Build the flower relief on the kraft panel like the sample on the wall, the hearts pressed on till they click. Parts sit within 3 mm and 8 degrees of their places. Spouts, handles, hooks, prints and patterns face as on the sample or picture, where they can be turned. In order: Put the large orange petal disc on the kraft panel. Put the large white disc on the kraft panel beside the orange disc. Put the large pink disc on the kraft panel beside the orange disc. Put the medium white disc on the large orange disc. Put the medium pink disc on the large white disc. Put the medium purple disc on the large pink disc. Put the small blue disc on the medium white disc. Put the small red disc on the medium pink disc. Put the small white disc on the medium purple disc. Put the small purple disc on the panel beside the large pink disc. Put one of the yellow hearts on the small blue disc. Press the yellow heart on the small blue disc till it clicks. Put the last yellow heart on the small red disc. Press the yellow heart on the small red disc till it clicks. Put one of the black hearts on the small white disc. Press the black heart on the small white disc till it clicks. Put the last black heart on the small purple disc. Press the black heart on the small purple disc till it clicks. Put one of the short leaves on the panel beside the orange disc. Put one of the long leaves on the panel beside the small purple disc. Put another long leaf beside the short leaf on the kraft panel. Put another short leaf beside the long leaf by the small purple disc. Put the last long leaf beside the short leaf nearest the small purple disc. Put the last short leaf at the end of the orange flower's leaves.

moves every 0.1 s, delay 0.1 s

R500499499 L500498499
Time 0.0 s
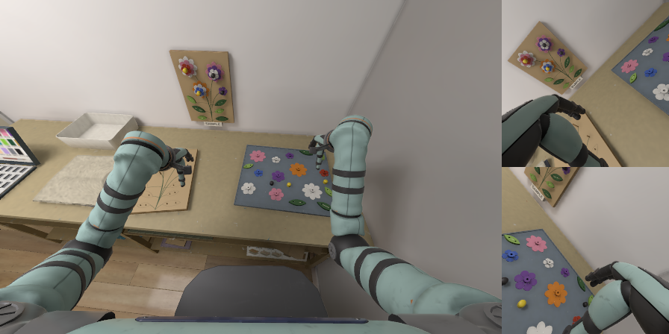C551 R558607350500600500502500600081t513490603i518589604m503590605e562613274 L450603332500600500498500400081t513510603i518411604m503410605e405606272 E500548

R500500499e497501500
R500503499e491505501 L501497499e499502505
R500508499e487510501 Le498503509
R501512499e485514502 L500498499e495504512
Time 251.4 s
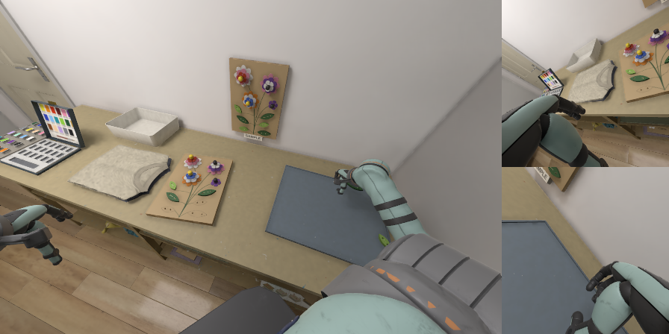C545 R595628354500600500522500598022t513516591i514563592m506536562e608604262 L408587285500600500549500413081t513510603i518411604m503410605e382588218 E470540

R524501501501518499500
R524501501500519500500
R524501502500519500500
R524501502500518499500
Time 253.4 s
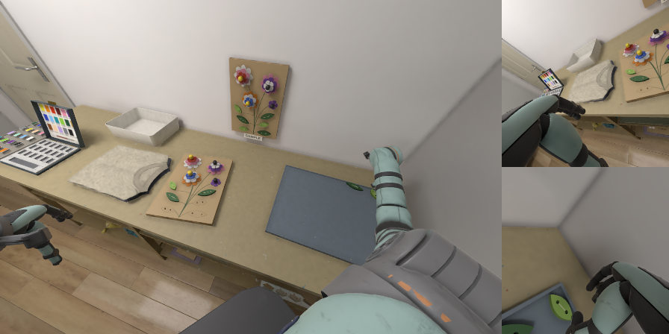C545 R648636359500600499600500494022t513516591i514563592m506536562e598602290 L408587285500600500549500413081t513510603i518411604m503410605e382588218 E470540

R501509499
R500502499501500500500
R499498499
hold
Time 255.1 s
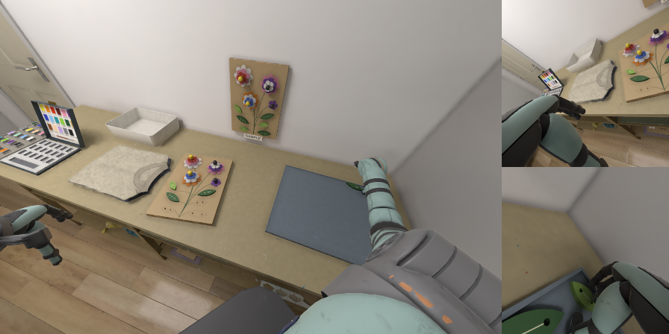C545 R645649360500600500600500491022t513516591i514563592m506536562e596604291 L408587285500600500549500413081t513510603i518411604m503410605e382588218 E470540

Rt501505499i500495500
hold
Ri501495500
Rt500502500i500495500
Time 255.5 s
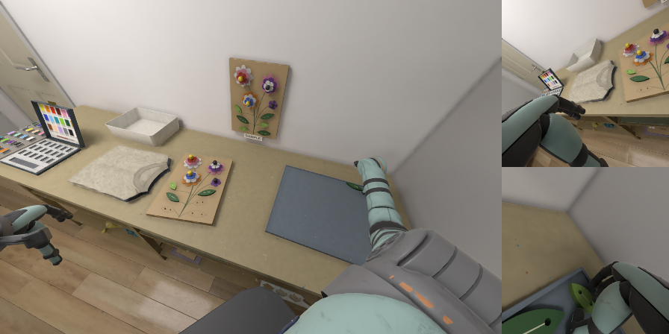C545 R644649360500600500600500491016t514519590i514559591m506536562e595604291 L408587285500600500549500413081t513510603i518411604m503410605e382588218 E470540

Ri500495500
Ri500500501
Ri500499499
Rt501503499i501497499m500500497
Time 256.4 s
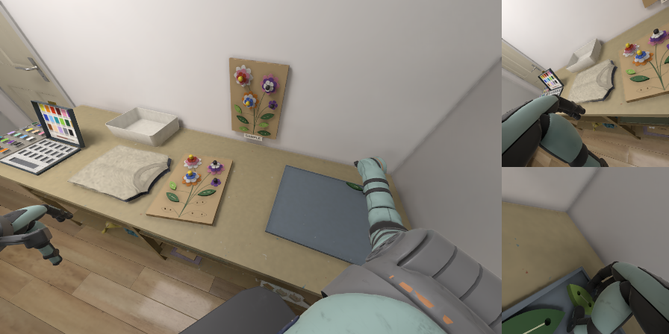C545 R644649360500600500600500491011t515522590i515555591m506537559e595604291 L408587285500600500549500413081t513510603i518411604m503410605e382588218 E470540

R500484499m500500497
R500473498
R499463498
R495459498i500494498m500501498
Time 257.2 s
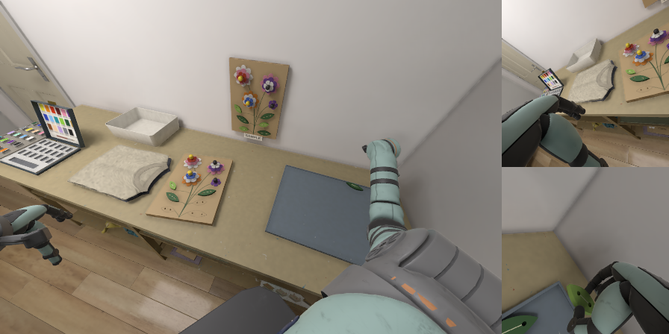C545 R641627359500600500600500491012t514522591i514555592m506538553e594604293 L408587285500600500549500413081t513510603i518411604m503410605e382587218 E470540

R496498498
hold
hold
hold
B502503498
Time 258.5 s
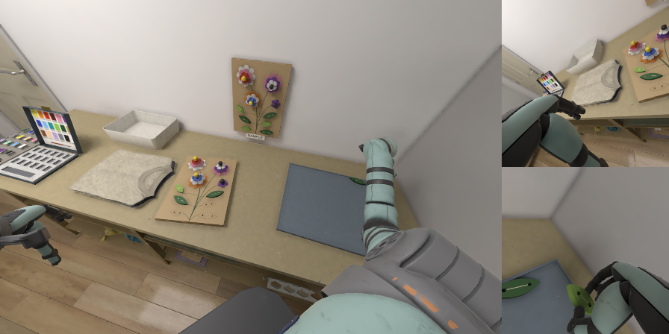C545 R638627359500600500600500491012t514522591i514555592m506538553e591605293 L408587285500600500549500413081t513510603i518411604m503410605e381588218 E470540

B527549473
B529552472
B531555470
B532558469
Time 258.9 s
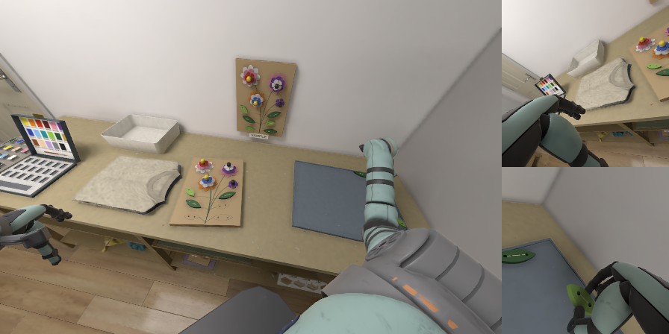C545 R638627359500600500600500491012t514522591i514555592m506538553e591605293 L408587285500600500549500413081t513510603i518411604m503410605e381588218 E470540

B533559468
B534560467
B535561466
B535562466
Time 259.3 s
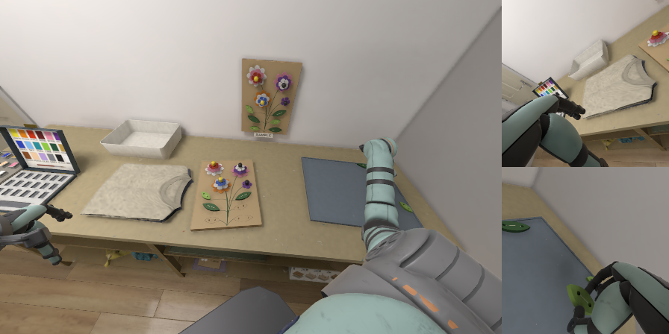C545 R638627359500600500600500491012t514522591i514555592m506538553e592605293 L408587285500600500549500413081t513510603i518411604m503410605e382588218 E470540

B534562466
B534560467
B533559468
B532557468
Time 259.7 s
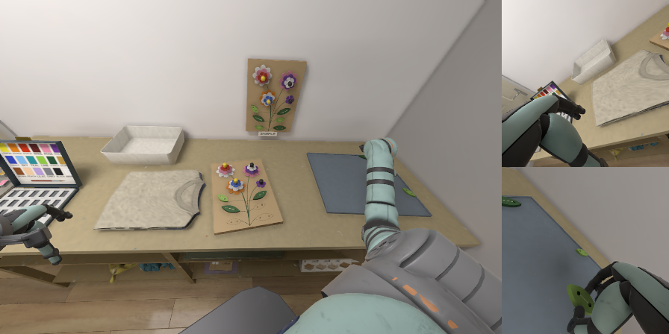C545 R639627359500600500600500491012t514522591i514555592m506538553e593605293 L409587285500600500549500413081t513510603i518411604m503410605e382587219 E470540

B531555470
B529552472
B526548474
B524544475
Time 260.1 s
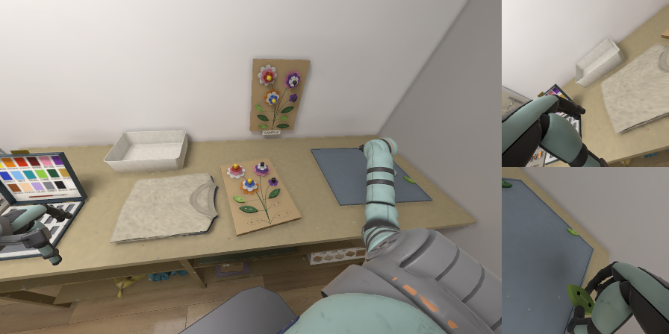C545 R639627359500600500600500491012t514522591i514555592m506538553e593605293 L409587285500600500549500413081t513510603i518411604m503410605e382587218 E470540

B522540478
B520536481
B517531483
B514525486
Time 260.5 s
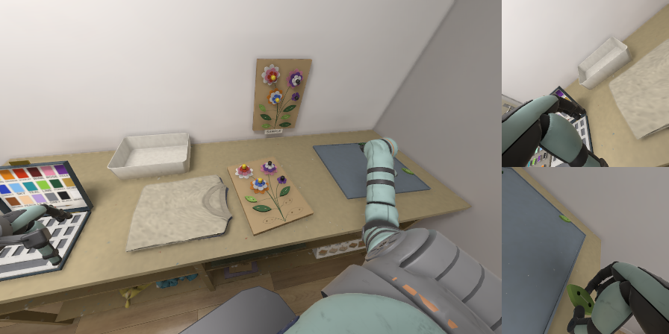C545 R639627359500600500600500491012t514522591i514555592m506538553e593605293 L409587285500600500549500413081t513510603i518411604m503410605e382587218 E470540

B510519489
B507514492
B504508496
hold
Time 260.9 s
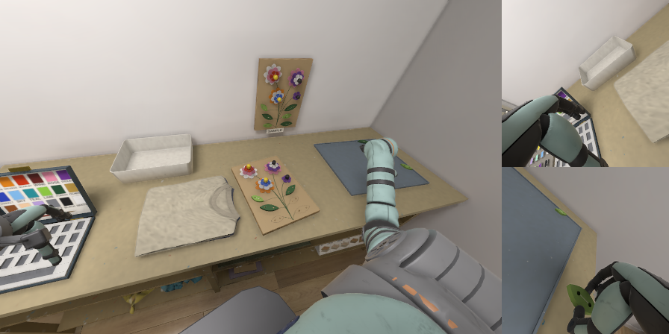C545 R639626359500600500600500491012t514522591i514555592m506538553e593605293 L409587285501600500549500413081t513510603i518411604m503410605e383587218 E470540

hold
R497500499500497500500
R491499498500493500500
R484497497500488500500
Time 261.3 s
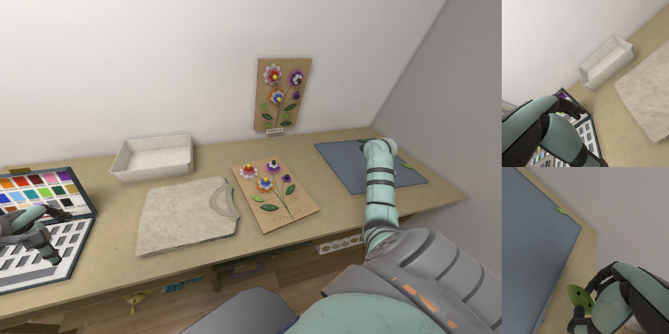C545 R637627359500600500600500493012t514522591i514555592m506538553e592606292 L408587285500600500549500413081t513510603i518411604m503410605e381587218 E470540

R480497496500485500500
R478498496500483500500
R478499496500482501500
R478499496500482501500e505505482
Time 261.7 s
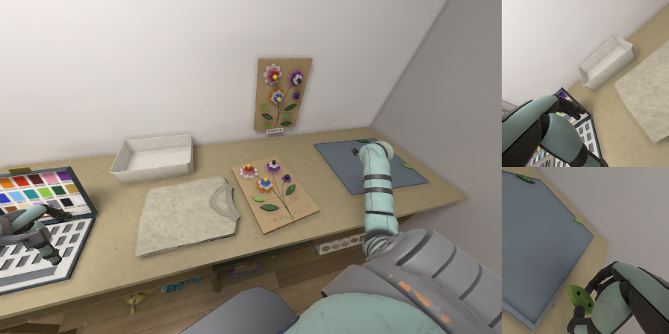C545 R630627358501600500599499514012t514522591i514555592m506538553e592610286 L408587285500600500549500413081t513510603i518411604m503410605e382587218 E470540

R478499496500482500500
R478498496500482500500
R477498496500482501500
R477499496500482501500
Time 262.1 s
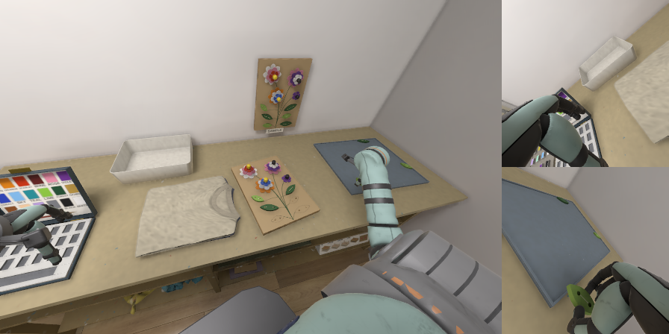C545 R620627357501600500591499541012t514522591i514555592m506538553e594612278 L408587285500600500549500413081t513510603i518411604m503410605e382587218 E470540

R478499496500482501500
R478498496500483501500
R478498496500482500500e508497488
R478499497500482500500e510496489
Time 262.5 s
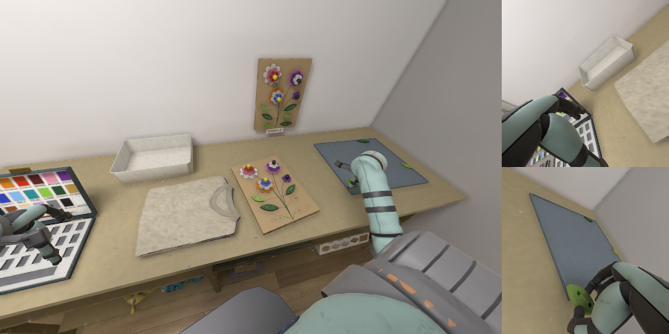C545 R609627356500600500576500565012t514522591i514555592m506538553e596612272 L408587285500600500549500413081t513510603i518411604m503410605e382587218 E470540

R478499497500482501500
R478498497500482501500
R478498497500482501500
R478498498500482501500
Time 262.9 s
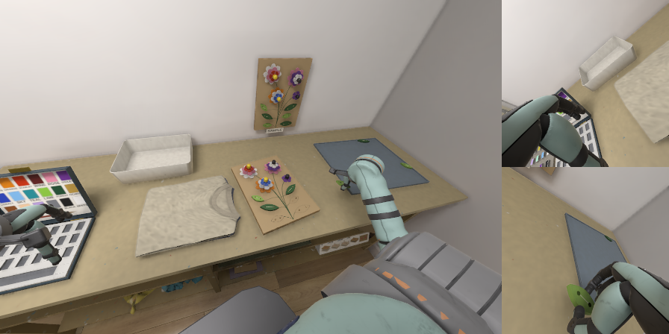C545 R600627355500600500555500583012t514522591i514555592m506538553e599611267 L408587285500600500549500413081t513510603i518411604m503410605e382587218 E470540

R479498498500483500500
R479498498500482500500
R478499499500482501500
R478499499500482501500
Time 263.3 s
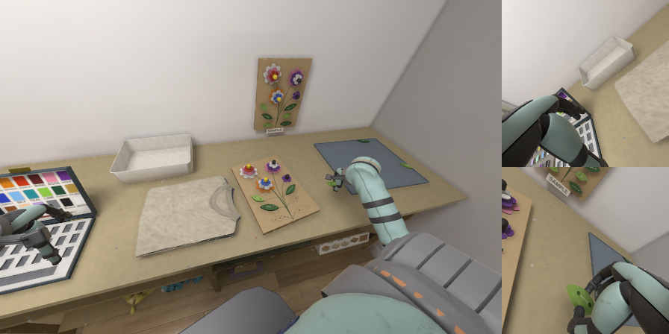C545 R590627354501600499530500595012t514522591i514555592m506538553e601609265 L408587285500600500549500413081t513510603i518411604m503410605e382587218 E470540

R478498498500482501500
R479498498501482501500
R479499497500482500500
R478499496500482500500
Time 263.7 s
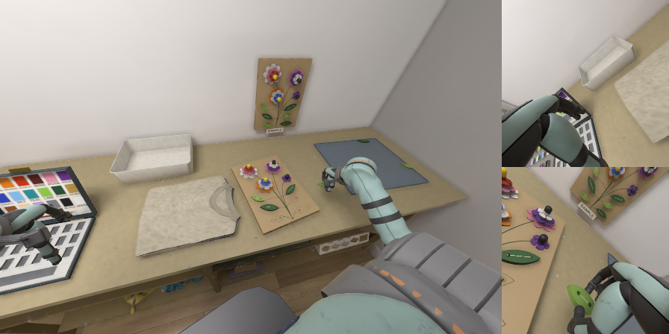C545 R580627354500600500503500600012t514522591i514555592m506538553e603608265 L408587285500600500549500413081t513510603i518411604m503410605e382587218 E470540

R477498496500483501500
R477498495500483501500
R478498495500482500500
R477498494500482500500
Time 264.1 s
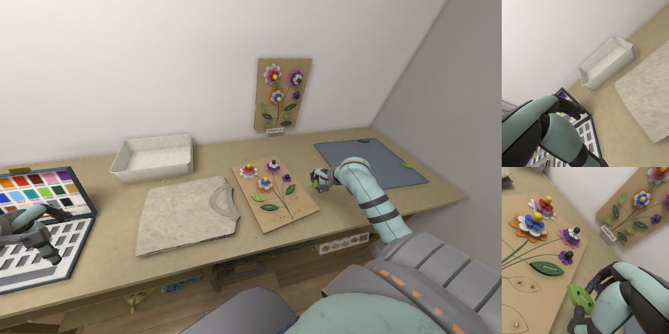C545 R570627353500600500476500597012t514522591i514555592m506538553e605606267 L408587285500600500549500413081t513510603i518411604m503410605e382587218 E470540

R477498494500482501500
R478499494500482501500
R480501494500484500500e496501506
R484509495500488500500t499503499i501494497e492506502
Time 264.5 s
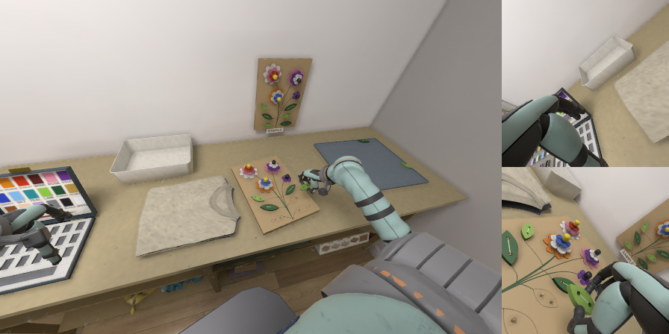C545 R560627351500600500450500586012t514522591i514555592m506538553e605604270 L408587285500600500549500413081t513510603i518411604m503410605e382587218 E470540

R490518497500492501500e491509497
R496523498e490511494
R499525499e490512492
R500523499e491510493
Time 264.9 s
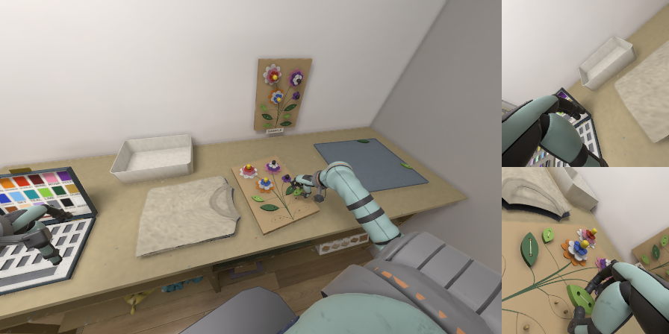C545 R555635350500600500439500579012t514522591i514555592m506538553e602608269 L408587285500600500549500413081t513510603i518411604m503410605e382588218 E470540

R500517499e492507494
R500509499
hold
hold
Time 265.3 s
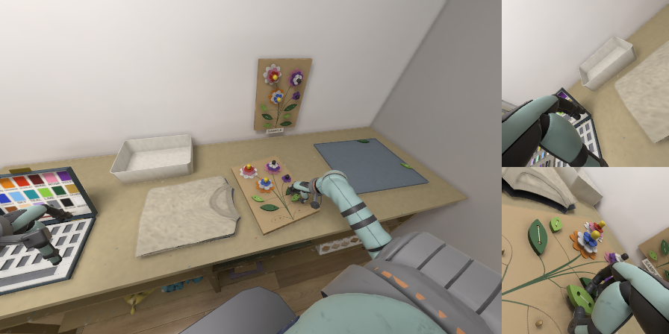C545 R555643350500600500439500579012t514522591i514555592m506538553e598611267 L408587285500600500549500413081t513510603i518411604m503410605e382588218 E470540

hold
R500499499
R499499499500501500500
R498500498500502499500
R499501498
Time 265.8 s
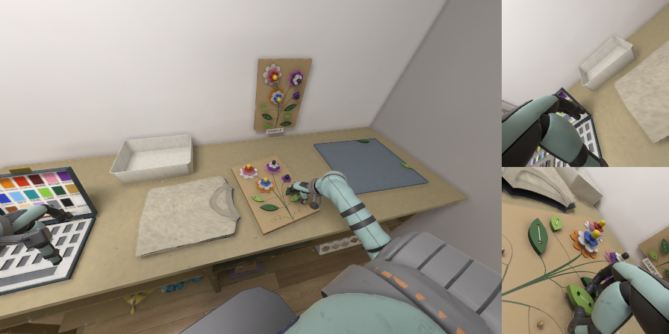C545 R554644350500600500440500580012t514522591i514555592m506538553e598612266 L408587285500600500549500413081t513510603i518411604m503410605e382588218 E470540

R500502499500501500500
R500502499
R500502499
R500503499
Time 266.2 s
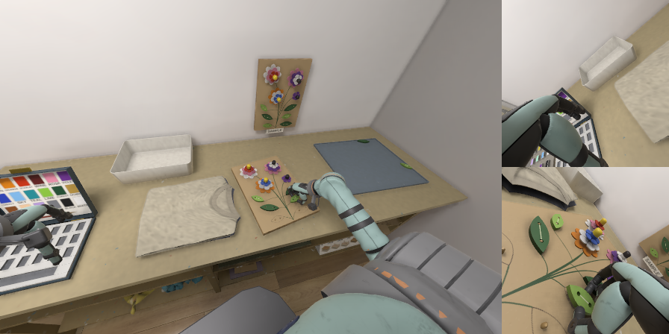C545 R554645350500600500441501581012t514522591i514555592m506538553e597612266 L408587285500600500549500413081t513510603i518411604m503410605e382588218 E470540

hold
hold
hold
Rt500502499i500497499
R500500499500500500500t500501500i500500501
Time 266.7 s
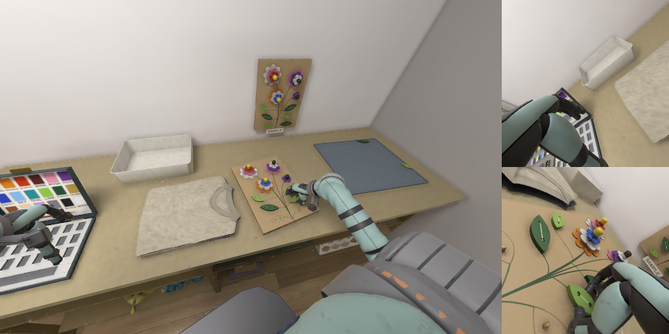C545 R554646350500600500441500581012t514522591i515555591m506538553e597613266 L408587285500600500549500413081t513510603i518411604m503410605e382588218 E470540

Rt500499500i500501500
R500500500t500498500i500502500
Rt500497500i500503499
Rt499497500i499504500
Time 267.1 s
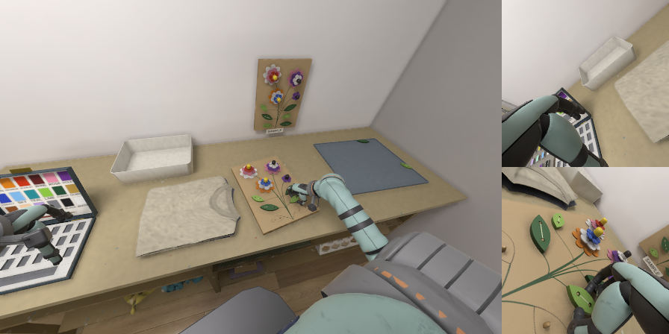C545 R554646350500600500441500581014t514520591i514555591m506538553e597613266 L408587285500600500549500413081t513510603i518411604m503410605e382588219 E470540

Rt499496500i499506501
Rt500498500i499507501
Ri499507501
Ri499508501
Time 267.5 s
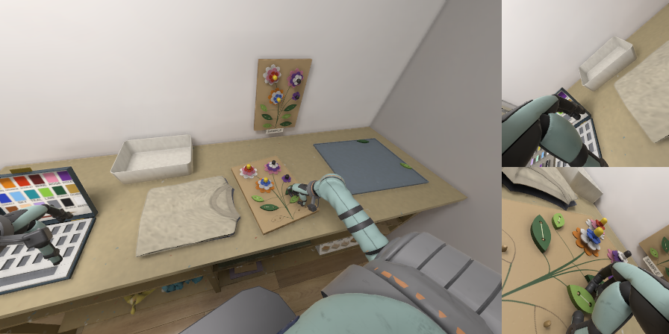C545 R554646350500600500441500581018t513517591i514557591m506538553e597613266 L408587285500600500549500413081t513510603i518411604m503410605e382588219 E470540

R500496501
R500489501i499507502
R500478500i500502501m500500502
R500468499i500498500m500500505
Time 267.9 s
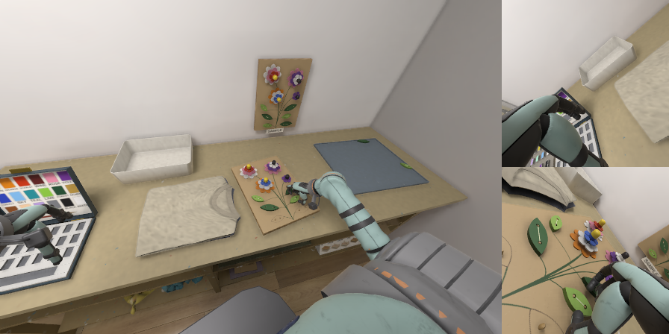C545 R554643350500600500441500581022t513517591i513564592m506538553e598612266 L408588285500600500549500413081t513510603i518411604m503410605e382588218 E470540

R502464500t500497499i500500499m500499506e511488513
R507466504m500499506e510487514
R510475508
R510488509t500499500m500500503
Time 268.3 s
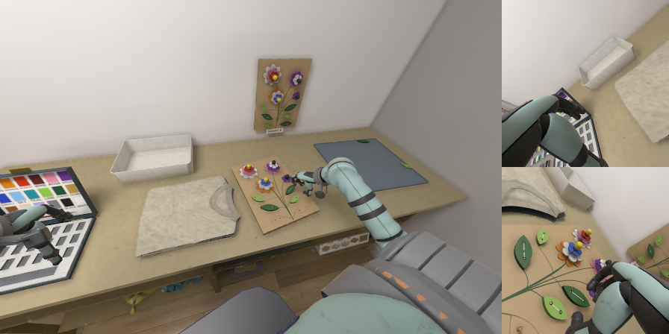C545 R556629351500600500441500581023t513514590i513564591m506536560e603607271 L408587285500600500549500413081t513510603i518411604m503410605e382588218 E470540

R508496507
hold
hold
hold
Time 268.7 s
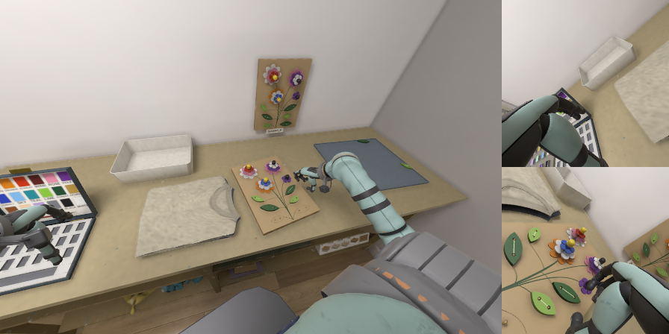C545 R559627354500600500441500581024t513514590i513564591m506537562e604604274 L408587285500600500549500413081t513510603i518411604m503410605e382588218 E470540

hold
R500499499
hold
R499499499
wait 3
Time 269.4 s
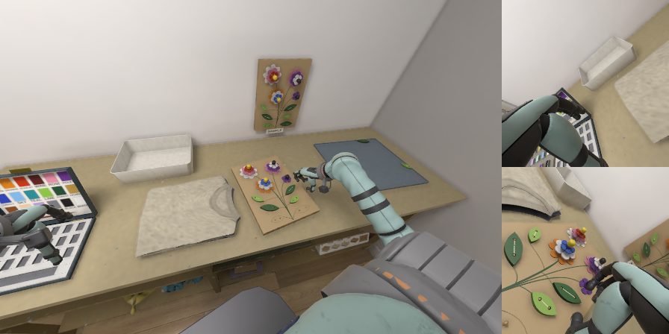C545 R558627354500600500441500581024t513514590i513564591m506537562e604604274 L408587285500600500549500413081t513510603i518411604m503410605e382588218 E470540

B500499500
B498494502
B495486504
B493478506
B491470509
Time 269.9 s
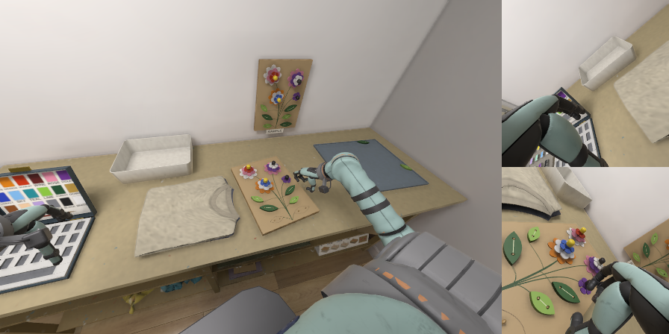C545 R559627354501600500441501581024t513514590i513564591m506537562e606604274 L409588285501600500549499413081t513510603i518411604m503410605e384588218 E470540

B489464511
B487458512
B485452514
B483447515
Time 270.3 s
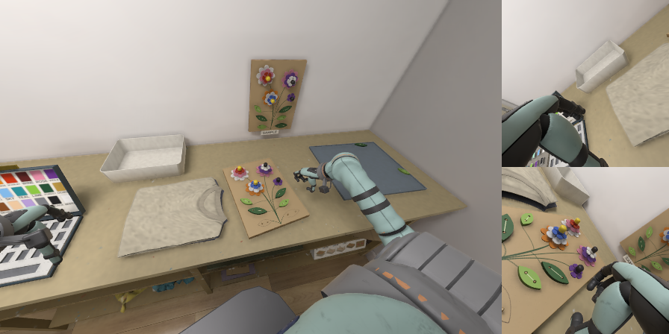C545 R559627354500600500441500581024t513514590i513564591m506537562e605604274 L409588285500600500549500413081t513510603i518411604m503410605e382588218 E470540

B482443516
B482440518
B481437519
B480435519
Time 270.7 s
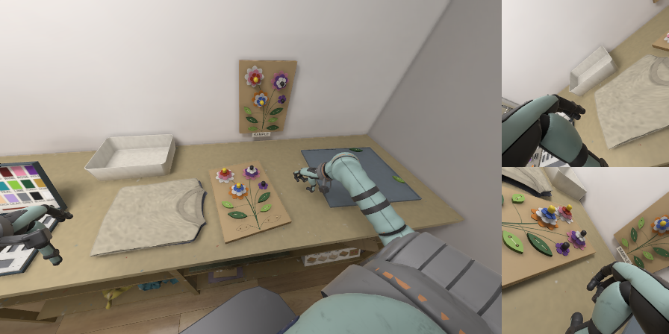C545 R559627354500600500441500581024t513514590i513564591m506537562e605604274 L408588285500600500549500413081t513510603i518411604m503410605e382588219 E470540

B480434519
B480433519
B480434519
B480437519
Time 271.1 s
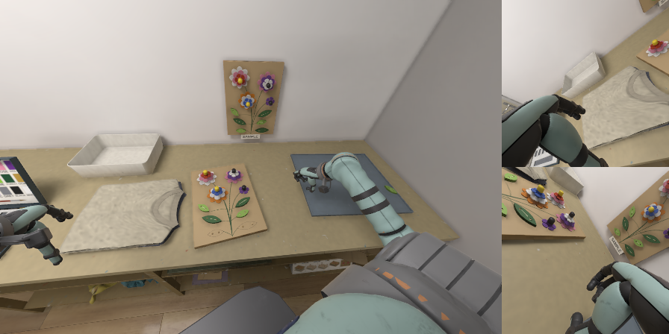C545 R558627354500600500441500581024t513514590i513564591m506537562e604604274 L408588285500600500549500413081t513510603i518411604m503410605e382588218 E470540

B481439518
B482442517
B484446516
B485451514
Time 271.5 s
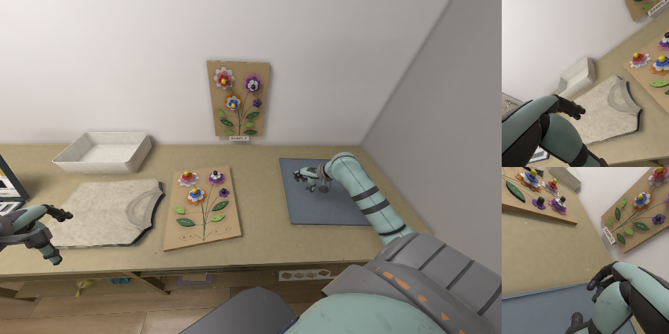C545 R558627354500600500441500581024t513514590i513564591m506537562e603604274 L408587285500600500549500413081t513510603i518411604m503410605e381588218 E470540

B486457512
B488463511
B491469509
B493476507
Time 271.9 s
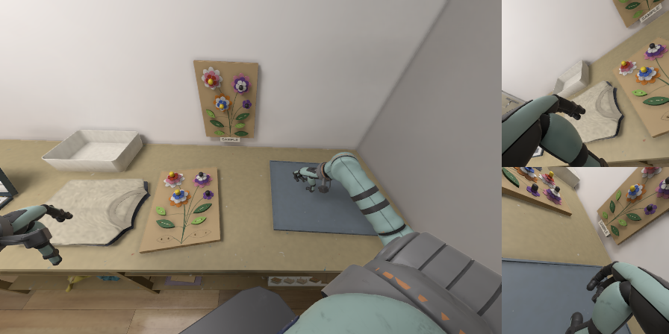C545 R558628354500600500441500581024t513514590i513564591m506537562e603604274 L408587285500600500549500413081t513510603i518411604m503410605e381588218 E470540

B494484505
B497491503
hold
hold
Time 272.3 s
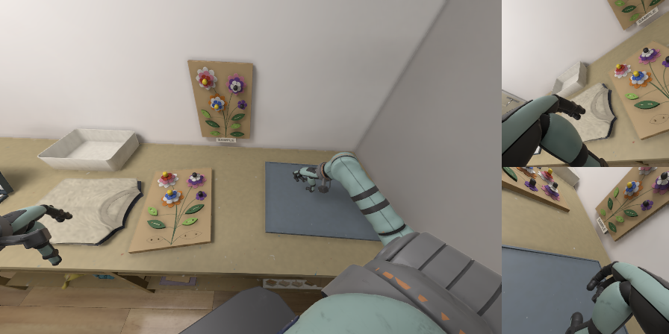C545 R558628354500600500441500581024t513514590i513564591m506537562e603604274 L408587285500600500549500413081t513510603i518411604m503410605e381588218 E470540

hold
hold
hold
hold
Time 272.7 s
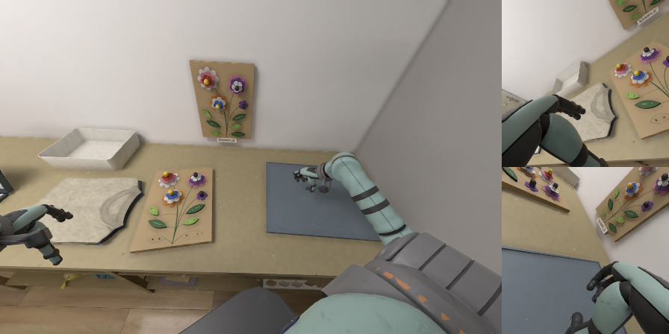C545 R559627354500600500441500581024t513514590i513564591m506537562e605604274 L409588285500600500549500413081t513510603i518411604m503410605e383588218 E470540

hold
hold
R505498504500503500500
R513498510500507500500
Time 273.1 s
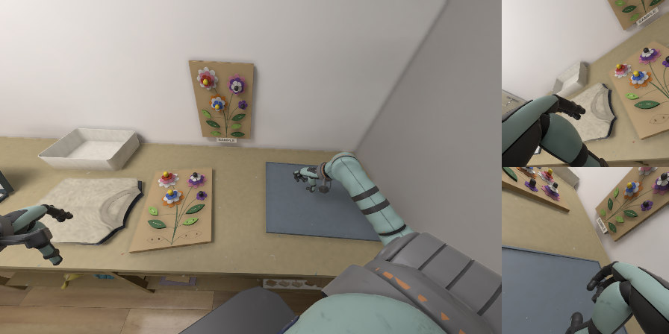C545 R558627354500600500441500581024t513514590i513564591m506537562e604604274 L408587285500600500549500413081t513510603i518411604m503410605e382588218 E470540

R521498517500512500500
R527499523501515500500
R531499526501516500500e495500510
R532498527500518500500e494500513
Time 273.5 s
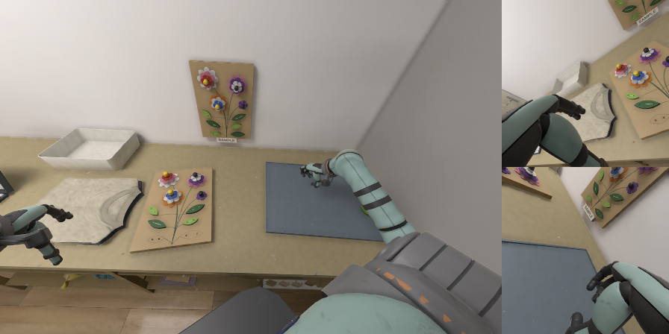C545 R567627361500600500455500589024t513514590i513564591m506537562e604604276 L408587285500600500549500413081t513510603i518411604m503410605e382588218 E470540

R532498527500518499500e495498515
R532498527501518499500e495497516
R532498527501518499500e494497517
R533498527501518499500
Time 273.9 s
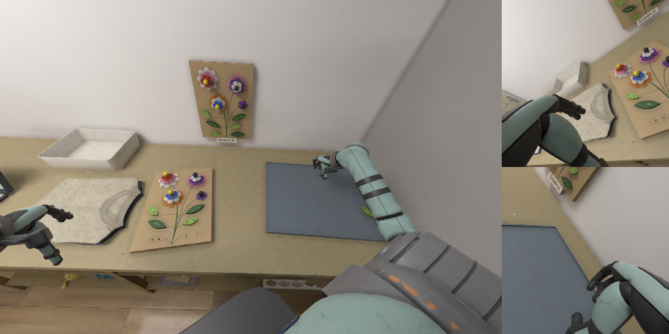C545 R582628374499600499480500598024t513514590i513564591m506537562e602603282 L408588285500600500549500413081t513510603i518411604m503410605e382588218 E470540

R532499527501518499500
R532501527500518499500
R532505527500518499500
R532510527501518499500
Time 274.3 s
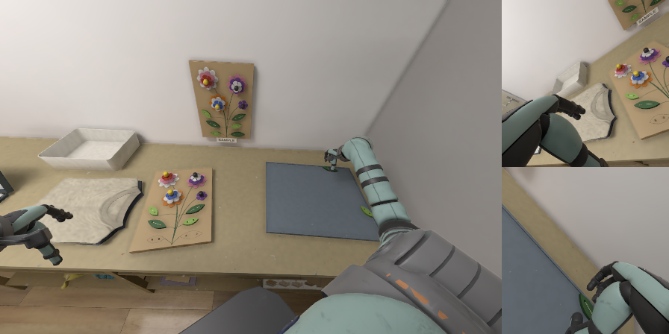C545 R596628386500600499508501600024t513514590i513564591m506537562e599600292 L408587285500600500549500413081t513510603i518411604m503410605e382588218 E470540

R530513526501517499500
R526516522501515499500
R515517513501509499500
R506515504501504499500
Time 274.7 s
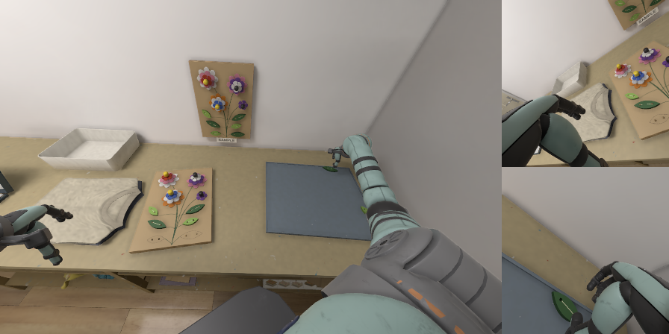C545 R609635397499600499532501595024t513514590i513564591m506537562e594595302 L408587285500600500549500413081t513510603i518411604m503410605e382588218 E470540

R501509499
hold
hold
hold
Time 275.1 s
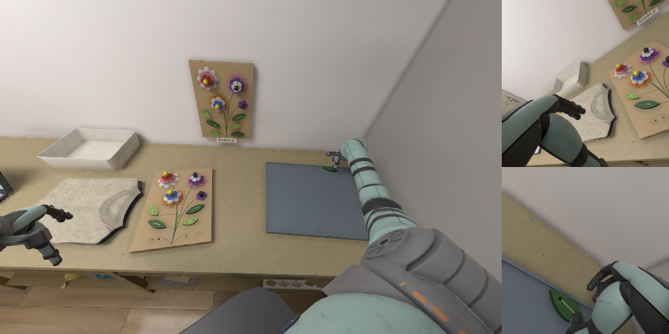C545 R611640399500600500536500593024t513514590i513564591m506537562e593595304 L408587285500600500549500413081t513510603i518411604m503410605e382588218 E470540

R499506498
R499514496
R499515496
R499513497
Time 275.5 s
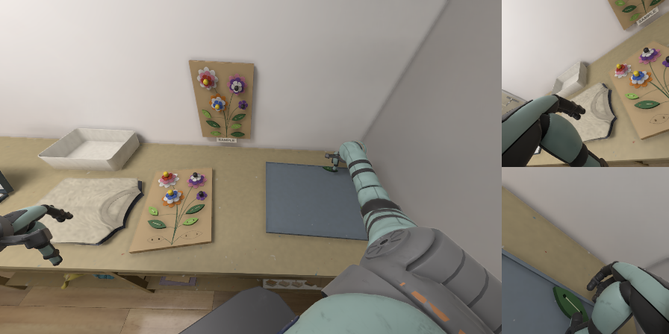C545 R611643398500600500536500593024t513514590i513564591m506537562e592596303 L408588285500600500549500413081t513510603i518411604m503410605e382588218 E470540

R499509497
R499505497
R499501495
R498499493
